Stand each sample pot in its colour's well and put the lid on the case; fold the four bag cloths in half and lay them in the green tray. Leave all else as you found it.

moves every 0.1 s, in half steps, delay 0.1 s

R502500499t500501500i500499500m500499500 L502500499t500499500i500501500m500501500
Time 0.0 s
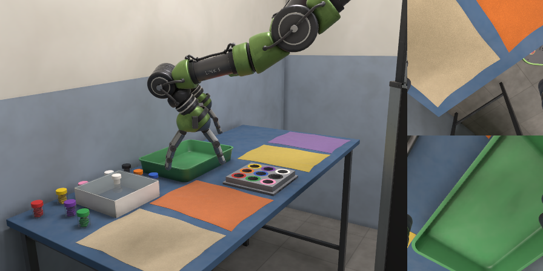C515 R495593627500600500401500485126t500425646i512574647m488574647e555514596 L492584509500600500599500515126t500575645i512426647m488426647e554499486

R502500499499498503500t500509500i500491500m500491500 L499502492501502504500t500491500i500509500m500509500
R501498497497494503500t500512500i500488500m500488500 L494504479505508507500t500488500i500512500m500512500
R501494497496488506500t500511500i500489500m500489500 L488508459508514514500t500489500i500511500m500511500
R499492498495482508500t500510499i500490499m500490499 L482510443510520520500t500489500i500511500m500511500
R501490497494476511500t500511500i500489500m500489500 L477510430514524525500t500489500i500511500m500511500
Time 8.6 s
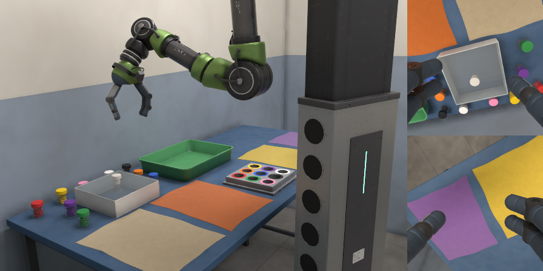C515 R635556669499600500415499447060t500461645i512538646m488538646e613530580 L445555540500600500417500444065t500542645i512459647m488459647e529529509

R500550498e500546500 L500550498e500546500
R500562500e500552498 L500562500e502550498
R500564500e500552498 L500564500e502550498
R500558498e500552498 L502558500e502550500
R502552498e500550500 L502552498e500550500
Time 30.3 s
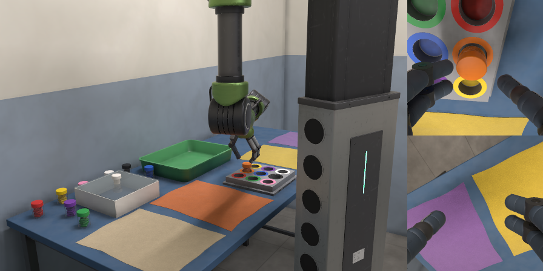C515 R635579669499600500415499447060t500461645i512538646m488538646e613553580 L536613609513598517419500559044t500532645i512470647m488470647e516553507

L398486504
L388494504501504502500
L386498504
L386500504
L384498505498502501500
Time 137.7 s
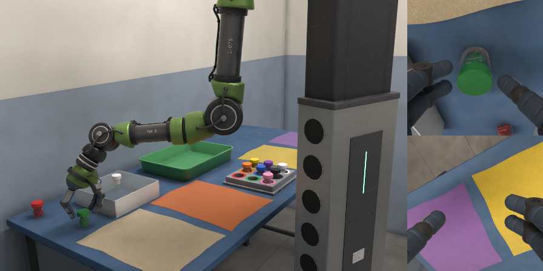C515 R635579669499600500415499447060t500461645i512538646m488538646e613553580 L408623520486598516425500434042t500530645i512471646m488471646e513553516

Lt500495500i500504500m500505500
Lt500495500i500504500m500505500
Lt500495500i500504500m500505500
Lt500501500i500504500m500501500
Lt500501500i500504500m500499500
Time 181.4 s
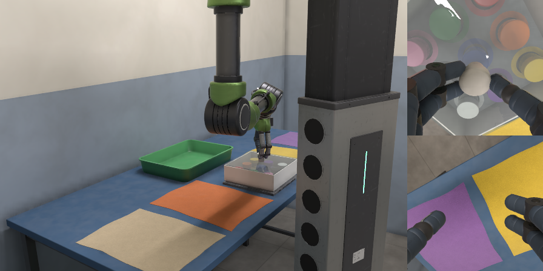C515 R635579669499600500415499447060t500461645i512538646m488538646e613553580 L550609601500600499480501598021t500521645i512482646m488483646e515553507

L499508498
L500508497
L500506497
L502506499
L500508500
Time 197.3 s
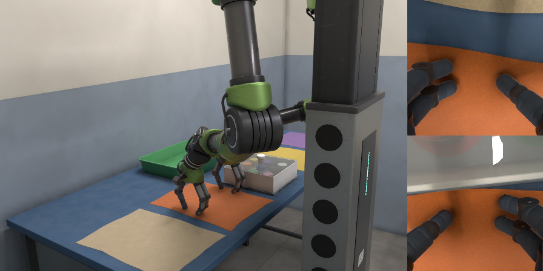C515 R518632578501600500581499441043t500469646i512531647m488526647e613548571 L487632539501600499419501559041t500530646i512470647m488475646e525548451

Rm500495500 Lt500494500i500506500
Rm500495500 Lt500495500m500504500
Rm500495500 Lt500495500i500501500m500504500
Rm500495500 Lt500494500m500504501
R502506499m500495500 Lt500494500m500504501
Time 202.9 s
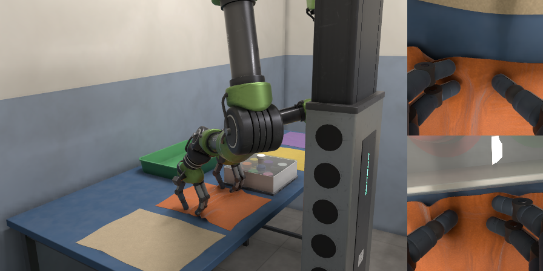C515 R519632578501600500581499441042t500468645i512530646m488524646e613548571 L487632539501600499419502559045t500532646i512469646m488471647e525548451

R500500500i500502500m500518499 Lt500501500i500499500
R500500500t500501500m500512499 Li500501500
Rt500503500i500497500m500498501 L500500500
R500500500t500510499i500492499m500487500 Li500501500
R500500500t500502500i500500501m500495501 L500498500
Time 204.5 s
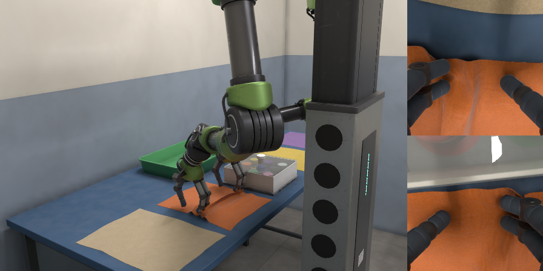C515 R518629578501600500581499441050t500466645i512533646m488533647e614548571 L487629538501600499419502559050t500535646i512467647m488467647e525548450

R530466476 L530466480
R544480463 L548478467501500502500
R555492453 L559492459
R560500446 L567500453
R562502445498500501500 L569504452
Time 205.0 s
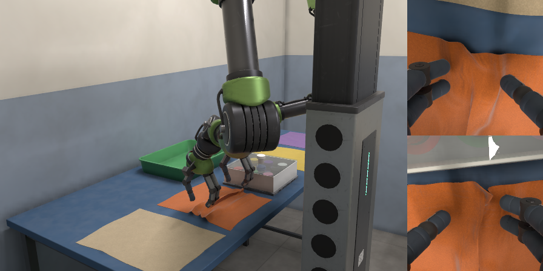C515 R528623570501600500581499441050t500466645i512533646m488533647e622544580 L498623531500600500419500559050t500535646i512467647m488467647e520544439

R560504446 L566504454500500500500
R558510450 L560510456
R544524463500500500500 L545524467500500500500
R528538477 L529538479
R515542489 L515542489
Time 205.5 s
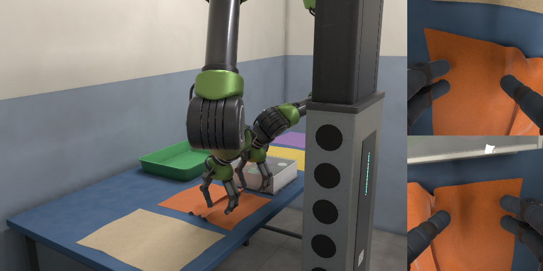C515 R539626561500600500581500441050t500466645i512533646m488533647e619541596 L509626523500600500419500559050t500535646i512467647m488467647e504541434

R506538495 L506538495
R503526498 L503526498
hold
R500506500
hold
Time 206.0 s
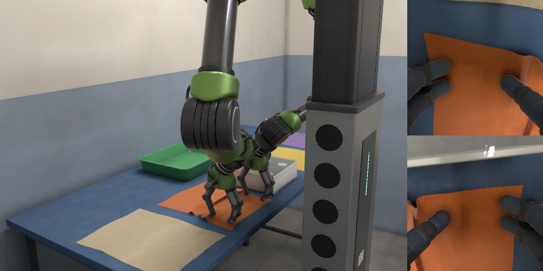C515 R540631560500600500581500441050t500466645i512533646m488533647e618542596 L510631523500600500419500559050t500535646i512467647m488467647e503542436

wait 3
R500504500 L500504500
hold
R500506500 L500506500
R500506500 L500506500
R500506500 L500508500
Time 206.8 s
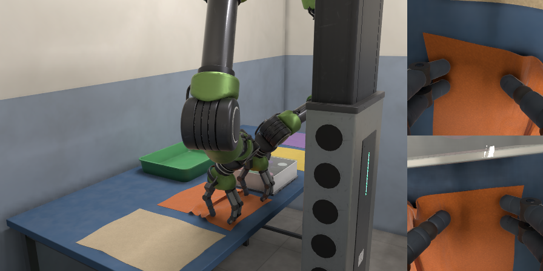C515 R539631560500600500581500441050t500466645i512533646m488533647e618542596 L510631523500600500419500559050t500535646i512467647m488467647e503542436

R500506500
R500506500
R500506500
R503506498 L502504499
R506508495 L505504496
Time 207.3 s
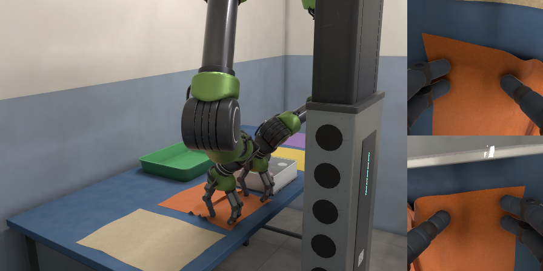C515 R539632560500600500581500441049t500466645i512532646m488533647e617542596 L510632523500600500419500559050t500535646i512467647m488467647e503542436

R510506493 L508504494
R513506491m500502500 L511506492m500499500
R518504487i500502501 L515504489m500498500
R519504486i500503501 L516504488m500497500
R519506486t500502501m500504501 L517504485i500496500m500496500
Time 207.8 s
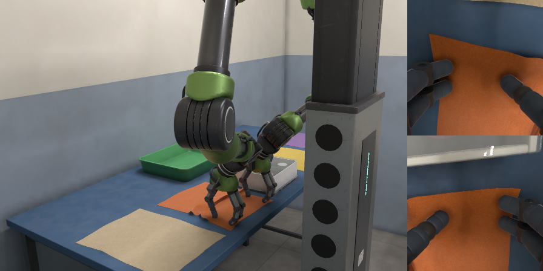C515 R542632558500600500581500441049t500465645i512531646m488531646e615542600 L513632521500600500419500559048t500535646i512470646m488469646e499541437

R519506486t500501500i500504501 L517506485m500496500
R521506487i500505501m500504501 L517506485i500495500
R522506486i500506501m500504501 L517506485t500499500
R521506487 L515506487i500495501m500496501
R518506487i500507501m500505501 L515506489
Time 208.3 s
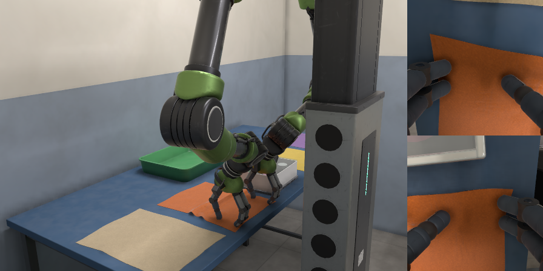C515 R546632555500600500581500441048t500466645i512530646m488531646e611541605 L516632519500600500419500559051t500536646i512468646m488468646e494541439

L510506490t500497500
Ri500508501m500506501
Lm500495501
L502506496i500496501
Ri500507501m500506501 Lt500497500i500495502
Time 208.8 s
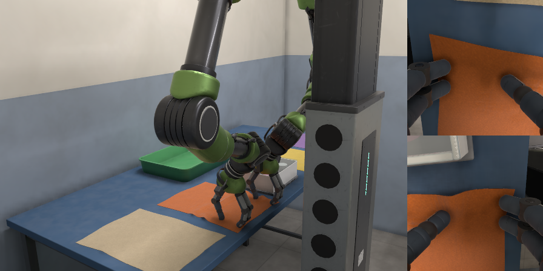C515 R547632554500600499581500441049t500466645i512532646m488532646e609542606 L517632518500600500419500559050t500535646i512467646m488468646e492541440

Rm500507501
hold
Ri500507502 Lm500496501
R504502499 L500504497t500499499
R503492500 L500492497m500497501
R500480503i500506501 L497480500t500500499i500494501
R484476512i500502500m500498500 L485476511t500502500i500497500m500501500
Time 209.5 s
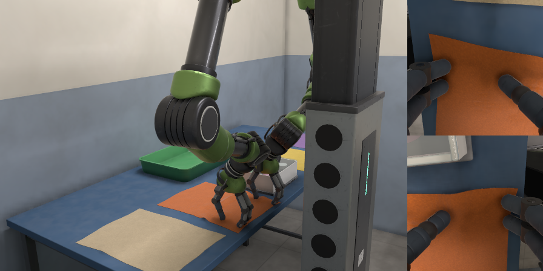C515 R547631554500600500581499441055t500466645i512538648m488538647e610541607 L517631518500600500419500559051t500532645i512464648m488464647e492541439

R470478524i500496499m500496499 L469480522i500502499m500503499
R458488538i500495498m500495499 L455488533i500504499
R450496544i500495499 L447496539500500500500
R445500547500500500500 L443500541m500501500
R444502548 L441502541
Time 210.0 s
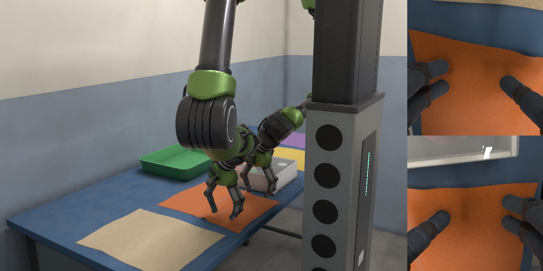C515 R541627560501600499581499441051t500466645i512534647m488534646e619541598 L510628523501600500419501559051t500534645i512466647m488466647e504541435

R445502550 L439502542500500500500
R447504549 L442504540
R455510540 L452510535
R465516530 L464516526
R480522517 L477520517
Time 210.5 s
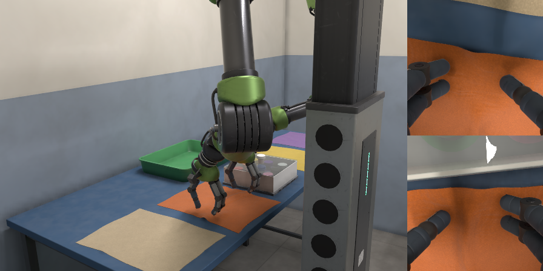C515 R529628570501600499581499441050t500466645i512533647m488533646e621544579 L498628531501600499419502559050t500534645i512467647m488467647e520545440

R489522508 L489524505
R497518502 L497518502
R500510500500500500500
hold
hold
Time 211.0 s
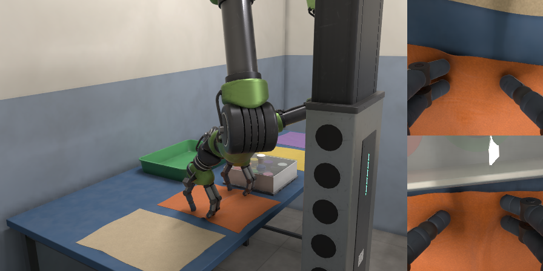C515 R526631572501600499581499441050t500466645i512533647m488533646e619545576 L495632533501600499419501559050t500534645i512467647m488467647e522546444

R500502500
hold
R500504500 L500504500
R500506500 L500506500
R500508500 L500508500
R500510500 L500510500
R500510500
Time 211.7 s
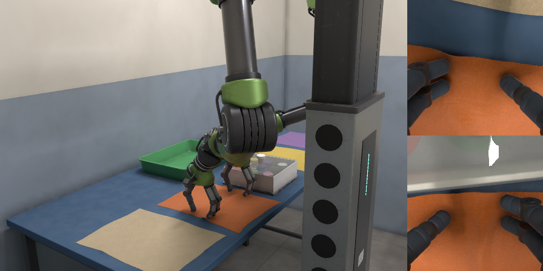C515 R526632572501600499581499441050t500466645i512533647m488533646e619545576 L495632533501600499419501559050t500534645i512466647m488467647e521546444

Li500501500
hold
R500508500
Rt500499501
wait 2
Rt500505500i500495500m500495500 Lt500496500i500505500m500505500
R502506499
Lt500496500
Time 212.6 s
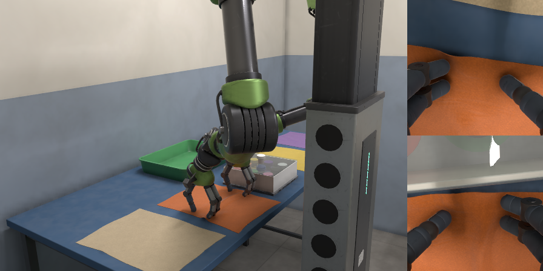C515 R526632572500600500581499441047t500467646i512532647m488530646e619545576 L495632533501600499419502559048t500532645i512467646m488468647e522546444

Rt500499500i500495500m500495500 L500506500t500496500m500505500
Rt500499500i500495500m500495500 Lt500496500i500505500
Ri500495500 Lt500496500i500500501m500501500
R500508500i500495500m500495500 Lt500496500
Ri500495500m500496500 Lt500496500
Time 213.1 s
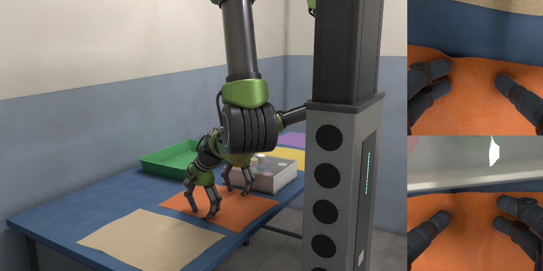C515 R526632572501600499581499441044t500466645i512530647m488525646e619545576 L495632533501600499419502559043t500528645i512468647m488468647e522546444

Ri500498500m500495500 Lt500496500
R500506500i500499500m500495500 Lt500496501
Rm500495500 Lt500496501
Rm500495500 Lt500495500
Rm500495500 Lt500494500i500501500
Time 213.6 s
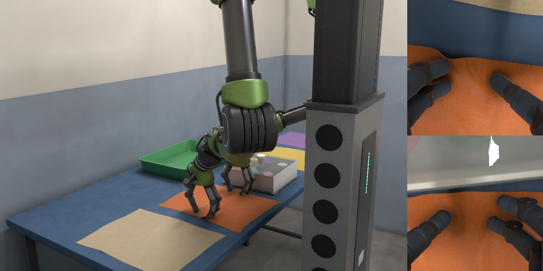C515 R526632572501600499581499441040t500467645i512530647m488517646e619545576 L495632534501600499419501559038t500523646i512466647m488468647e521546444

R500508500m500495500 Lt500493500
Rm500495500
Rm500495500 Lt500493499
R500506500i500499500m500495500 Lt500492499
Rm500494500 Lt500492499
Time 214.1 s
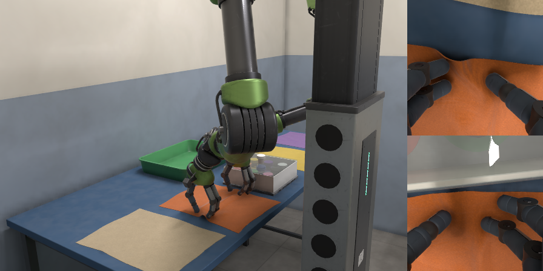C515 R526632572501600499581499441037t500467645i512530647m488512647e619545576 L495632534500600500419500559034t500519647i512466647m488469647e521546444

Lt500493499
Rt500509498i500493498m500492497 L500508497t500493499
Rt500519495i500485496m500486493 Lt500493499
Rt500526491i500480494m500480490 Lt500494500
Rt500521492i500483495m500484492 Lt500494500
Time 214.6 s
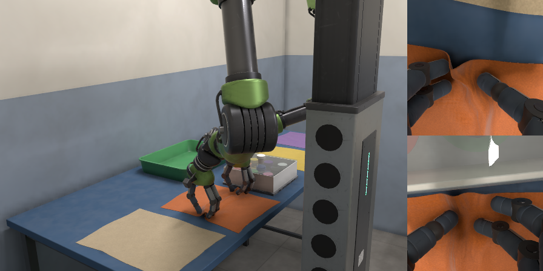C515 R526633572501600499581499441008t500483641i512517643m488499642e619545576 L495632534501600499419501559025t500510646i512467647m488469647e522546444

R500504500t500514495i500487497m500488496 Lt500494500
Rm500488496 Lt500493499
R500506500t500511497i500495499m500487495 Lt500494497i500504499m500504499
Rt500512496i500495499m500486494 Lt500485492i500512498m500512498
Rm500486494 Lt500479487i500519495m500518495
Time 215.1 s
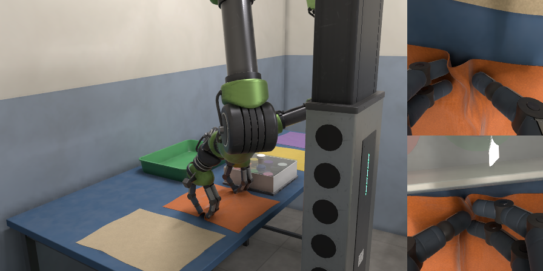C515 R526632572501600499581499441000t500487641i512506641m488497643e619545576 L495632534501600499419501559014t500501644i512468646m488473646e522546444

R503508500t500513495i500495499m500485493 Lt500481488i500520495m500517495
Rt500514494i500494498 Lt500487492i500516495m500513496
Rt500515494 L500506500t500489494i500513497
R503506500
L500508500t500489494i500512497m500513497
Ri500494498 Li500513496
R503508500t500515493 Lm500514496
hold
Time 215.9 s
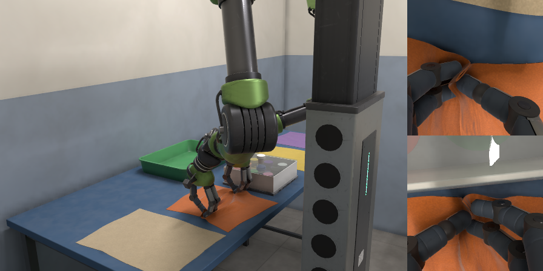C515 R526632572500600499581499441000t500488642i512504642m488497644e619545576 L495632533501600499419501559000t500491639i512479645m488480645e522546444

L502506499
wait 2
L499508498
R503506500
hold
R503508500
hold
L502506499
hold
R503506500 L500508500
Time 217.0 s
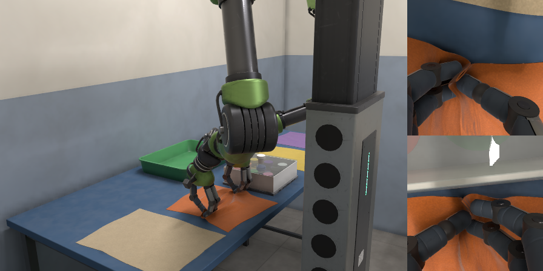C515 R526632572500600499581499441000t500488642i512504642m488497644e619545576 L495632533501600499419501559000t500491639i512479645m488480645e522546444

hold
R503508500
hold
hold
hold
L502506499
hold
Rt500516493
R503506500
L499508498
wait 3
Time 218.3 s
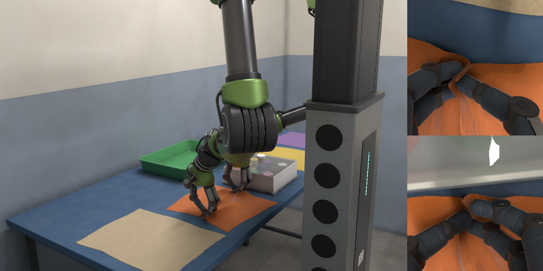C515 R526632572500600499581499441000t500488642i512504642m488497645e619545576 L495632533501600499419501559000t500491639i512479645m488480645e522546444

R503502500t500513495i500497499m500489494 L502502499t500493495i500512496m500512496
R503496500t500501499i500508502m500506499 L502496499t500511503i500504499m500504499
R503490500t500487503i500520504m500520502 L500490500t500531506i500495501m500495501
R502488499t500482503i500523504m500526502 L500486500t500536506i500491502m500491502
R502488499t500483503 L500486500t500528504m500490502
R500488500m500517501 L500488500t500515501i500495501
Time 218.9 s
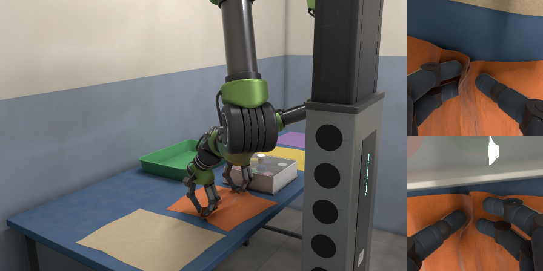C515 R526630572501600499581499441027t500475645i512523646m488516646e620545576 L495630533501600499419501559029t500521645i512474646m488475646e522546443

R500490500 L500490500
R500490500 L500492500
R500492500 L500492500
R500492500 L500492500
R500492500 L500490500
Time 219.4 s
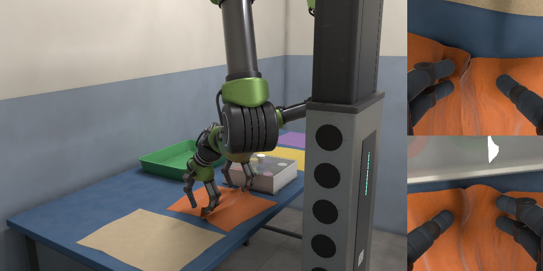C515 R526628572501600499581499441042t500470645i512529647m488529647e620545576 L495628533501600499419501559042t500530646i512471647m488471647e522545442

R500490500 L500490500
R500490500 L500490500
R500492500 L500492500
hold
R500498500
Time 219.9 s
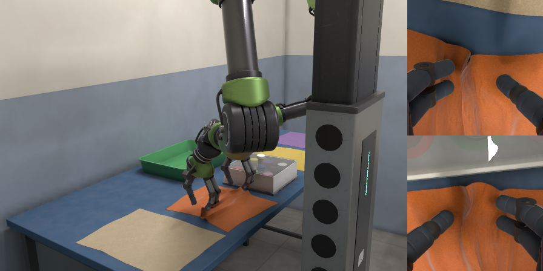C515 R526625572501600499581499441042t500470645i512529647m488529647e621544577 L495625533501600499419501559042t500530646i512471647m488471647e522545442

hold
hold
hold
R511494487 L510494490
R521486475 L520484480
R535478460501498502500 L532478469
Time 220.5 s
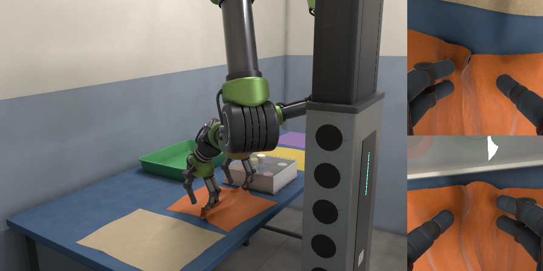C515 R527624572501600499581499441042t500470645i512529647m488529647e621544577 L495625533501600499419501559042t500530646i512471647m488471647e522545441

R543478451 L542476462501500502500
R552486445 L548484457
R553494444 L550492456
R551502448 L548500457
R549506452 L543504461
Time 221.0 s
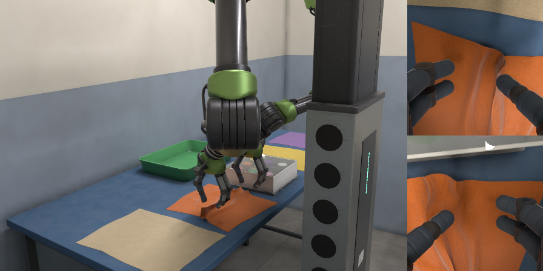C515 R537620560500600500581500441042t500470645i512529647m488529647e619541598 L505620524500600500419500559042t500530646i512471647m488471647e508540431

R541506461 L536506468
R530506470 L527506476
R519504481 L517504485
hold
hold
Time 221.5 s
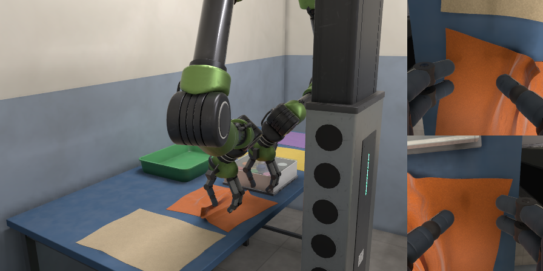C515 R544621553500600500581500441042t500470645i512529647m488529647e612541606 L512621518500600500419500559042t500530646i512471647m488471647e497538432

L502502499
hold
R500504500500502500500 L502504499
R502508499500506500500 L500510497500504500500
R503516498500510500500 L499518496500510500500
R505526496500514500500 L497526492499516498500
